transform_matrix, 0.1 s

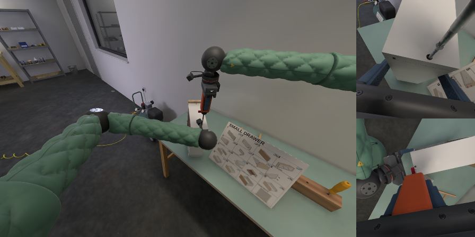R 673 -140 471, 6 -1 -100, 100 0 6, 42. L 679 -131 245, 75 0 -66, 0 -100 0, 100. Base. Camera 153 -4 801, 78 0 -63, 0 -100 0
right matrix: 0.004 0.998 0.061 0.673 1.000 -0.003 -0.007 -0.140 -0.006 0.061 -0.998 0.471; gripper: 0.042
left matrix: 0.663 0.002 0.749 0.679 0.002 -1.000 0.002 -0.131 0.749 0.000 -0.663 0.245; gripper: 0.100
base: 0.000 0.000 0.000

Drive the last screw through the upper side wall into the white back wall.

right matrix: 0.004 0.998 0.062 0.674 1.000 -0.003 -0.006 -0.141 -0.006 0.062 -0.998 0.469; gripper: 0.032
left matrix: 0.661 0.003 0.750 0.679 0.002 -1.000 0.003 -0.131 0.750 -0.001 -0.661 0.246; gripper: 0.090
